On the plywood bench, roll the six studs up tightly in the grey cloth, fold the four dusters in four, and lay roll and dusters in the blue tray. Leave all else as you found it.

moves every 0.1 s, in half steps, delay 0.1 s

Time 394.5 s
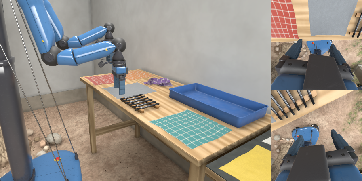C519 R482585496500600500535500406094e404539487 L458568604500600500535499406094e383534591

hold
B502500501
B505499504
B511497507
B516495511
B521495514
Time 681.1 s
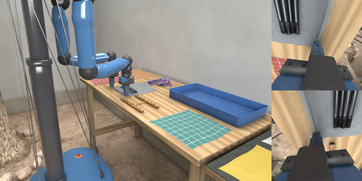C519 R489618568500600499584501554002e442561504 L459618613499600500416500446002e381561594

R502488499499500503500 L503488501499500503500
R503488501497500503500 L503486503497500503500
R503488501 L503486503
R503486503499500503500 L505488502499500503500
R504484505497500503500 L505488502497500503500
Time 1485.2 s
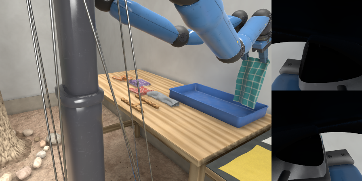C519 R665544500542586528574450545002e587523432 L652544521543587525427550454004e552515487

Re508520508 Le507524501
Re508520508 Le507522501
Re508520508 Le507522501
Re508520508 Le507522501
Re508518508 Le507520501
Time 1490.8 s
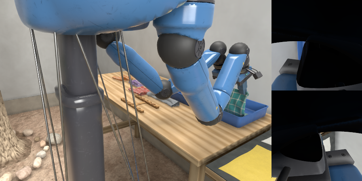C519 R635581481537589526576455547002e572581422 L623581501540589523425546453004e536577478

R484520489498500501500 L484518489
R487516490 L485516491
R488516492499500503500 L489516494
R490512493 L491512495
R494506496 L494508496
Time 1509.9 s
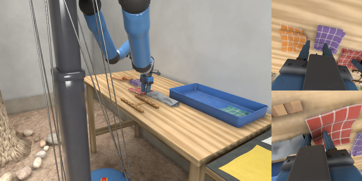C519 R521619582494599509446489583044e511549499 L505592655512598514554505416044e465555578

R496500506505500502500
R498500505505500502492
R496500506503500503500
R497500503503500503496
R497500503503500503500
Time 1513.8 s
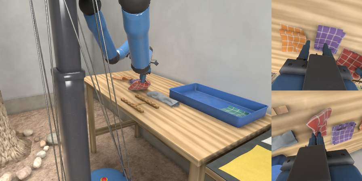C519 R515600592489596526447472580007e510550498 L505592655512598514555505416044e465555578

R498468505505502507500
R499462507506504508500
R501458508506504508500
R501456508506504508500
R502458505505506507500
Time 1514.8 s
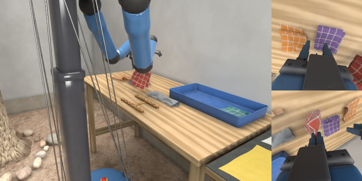C519 R517580594481591537460459582007e513550498 L505592655512598514555505416044e465555578

R530468489504516500500
R533472486505518502500
R537476484505518502500
R540478482504518500500
R541484484503520501500
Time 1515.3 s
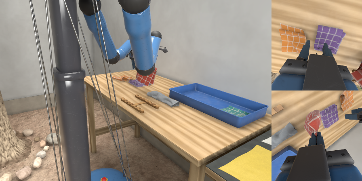C519 R526572591487589543474455585007e515552495 L505592655512598514554505416044e465555578

R543490483503520501500
R542494482503518501500
R544496481501520502500
R546498480501520502500
R551500478501522502500
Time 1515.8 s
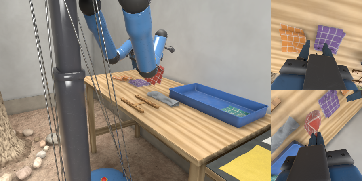C519 R537570586493588547489453587007e518554491 L505592655512598514555505416044e465555578

R554500474500522500500
R558498472500524500500
R560498472498524501500
R563498470497524499500
R565498469499526498500
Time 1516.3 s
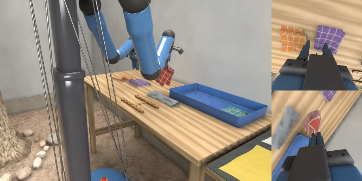C519 R554570578504588547511453588007e522555487 L505592655512598514555505416044e465555578

R564500467499526498500
R567500468497524499500
R567498468497524499500
R567498468499526498500
R567498468500526500500
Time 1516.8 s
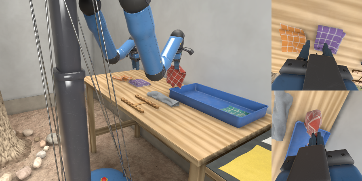C519 R573570570516589543531454583007e527555484 L505592655512598514555505416044e465555578

R567498468500524500500
R565498469499522498500
R563500470499522498500
R562500473500520500500
R560498474498520501500
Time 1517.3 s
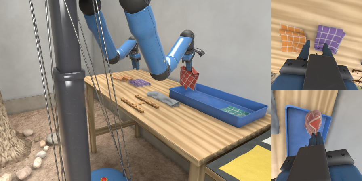C519 R591570561525589539549454574006e532554482 L505592655512598514555505416044e465555578

R559498474498518501500
R558500477498518501490
R558502479498518501500
R558504479498516501500
R559504476499516503500
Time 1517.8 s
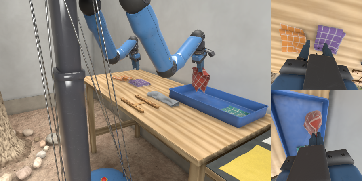C519 R608570555530590532561456565006e539551483 L505592655512598514555505416044e465555578

R558506477499516503500
R557508480498516501500
R553510481498514501500
R548508485498512501500
R540508487498510501500
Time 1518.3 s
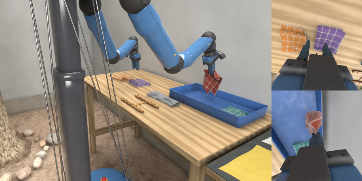C519 R623573549532591527571458557004e547546483 L505592655512598514555505416044e465555578

R533510490498508501500
R527510492498508501500
R524510494499506503500
R521512497499504503500
R519514498
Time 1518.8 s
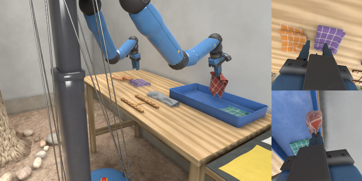C519 R631576547532592523575460553004e553541484 L505592655512598514555505416044e465555578

R518516496500504500500
R515514495498504501500
R514512496
R510512498501502502500
R506510499501502502500
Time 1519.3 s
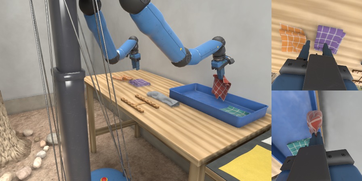C519 R636580546532592521577462551004e556538485 L505592655512598514555505416044e465555578

R504508500
hold
hold
hold
hold
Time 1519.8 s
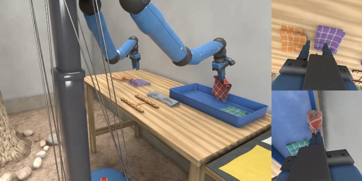C519 R637582546531593521577462551004e557537485 L505592655512598514555505416044e465555578

hold
hold
R498500501
hold
hold
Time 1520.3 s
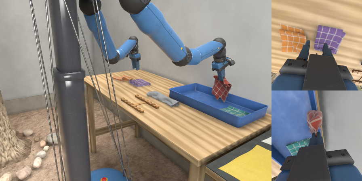C519 R637582547531593521577462551004e557537485 L505592655512598514555505416044e465555578

hold
hold
hold
R503502501
R506506504
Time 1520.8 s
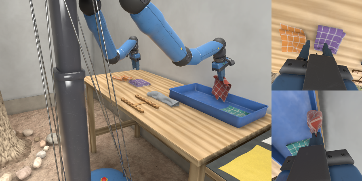C519 R637582547531593521577462551004e556537485 L505592655512598514555505416044e465555578

R509510505500502500500
R506514504
R506514504
R503514503
R500514500
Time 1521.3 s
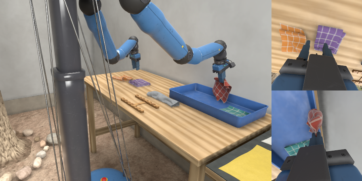C519 R639586548531593520578462550004e558535486 L505592655512598514555505416044e465555578

R494514496
R490514493
R488512492
R485512491
R484514489
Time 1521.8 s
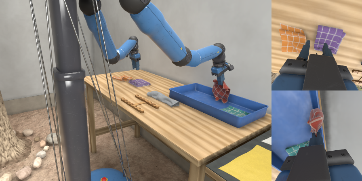C519 R637590547532593521578462550004e556537485 L505592655512598514555505416044e465555578

R484514489
R482514488
R482512488
R482512488
R482514488
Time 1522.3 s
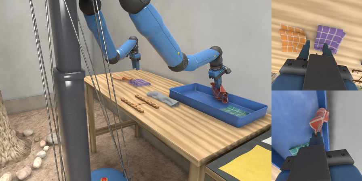C519 R632593544532593521578462550004e552543482 L505592655512598514555505416044e465555578

R482516488
R484518488
R484516489
R484520488499500503500
R484520489
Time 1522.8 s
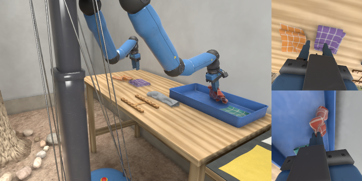C519 R628598541531593521578462550004e548548479 L505592655512598514555505416044e465555578

R484522489499500503500
R484524489
R485524491498500501500
R485524491
R485522491499500503500
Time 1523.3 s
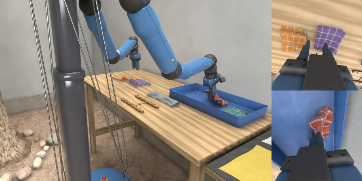C519 R624605538530593519578464551004e544551476 L505592655512598514555505416044e465555578

R487520490
R487520490
R487520490
R488518492
R488518492
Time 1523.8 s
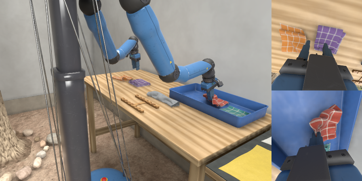C519 R620611535529594519579466551004e541554474 L505592655512598514555505416044e465555578

R488516492
R488516492
R490514493
R494510496
hold
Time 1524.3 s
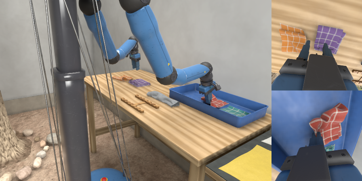C519 R617615534529594519579465551004e539556472 L505592655512598514555505416044e465555578

hold
hold
R500496500499500503500
R503490501497500503500
R503484501495500504500
R503480503496500506500
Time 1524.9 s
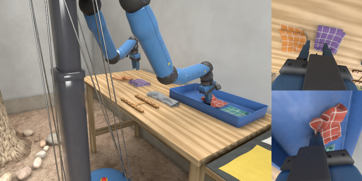C519 R617614534527595518579467552004e539556472 L505592655512598514555505416044e465555578

R505478502496502506500
R505476502496502506500
R506474504497500508500
R506474504495500509500
R505476502496500506500
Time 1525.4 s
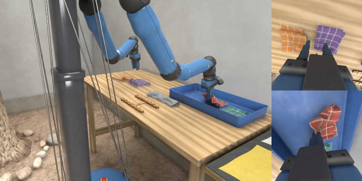C519 R619607535521597515581474552004e543552475 L505592655512598514555505416044e465555578

R503480503495500504500
R503482501495500504500
R503486501497500503500
R501492502
R500498500
